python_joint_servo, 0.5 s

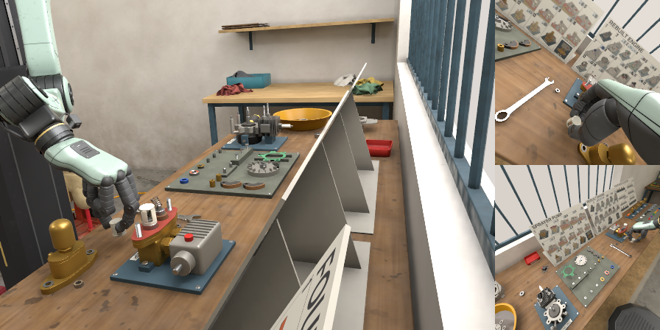R joints 53 9 94 31 -78 -52, 479 -330 49, 5 0 -100, 100 -1 5, 15, tips 20 38 148, 31 71 150, 8 73 150, -13 52 68. Torso joints 739. Base. Camera 936 -872 363, -32 89 -32, 95 31 -7
arm.servo_j([0.920, 0.148, 1.635, 0.546, -1.355, -0.914])
arm.gripper.move(0.015)
arm.move_thumb(0.020, 0.038, 0.148)
arm.move_index(0.031, 0.071, 0.150)
arm.move_middle(0.008, 0.073, 0.150)
arm.move_ring(-0.013, 0.052, 0.068)
torso.move(0.739)
base.move(0.000, 0.000, 0.000)

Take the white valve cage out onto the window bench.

arm.servo_j([0.920, 0.146, 1.587, 0.549, -1.310, -0.941])
arm.gripper.move(0.000)
arm.move_thumb(0.020, 0.048, 0.145)
arm.move_index(0.030, 0.066, 0.148)
arm.move_middle(0.008, 0.067, 0.147)
